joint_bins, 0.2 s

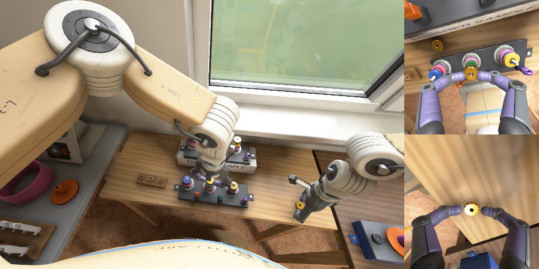R joints 92 43 -127 121 -57 -18 -167, 279 -297 5, 0 0 -100, 86 -51 0, 33, tips 0 -25 130, 0 24 130. L joints 103 -15 -120 94 -57 8 -82, 299 9 66, 0 1 -100, -19 -98 -1, 18, tips 0 17 129, 0 -18 131. Torso joints 463. Base. Camera 96 9 585, 61 8 -79, 12 -99 0

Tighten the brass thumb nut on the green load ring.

128 128 128 128 128 128 128 67 128 128 128 128 128 128 128 126 128 125 127 132 125 8 128 128 128 128 128 128 128 128 128 128
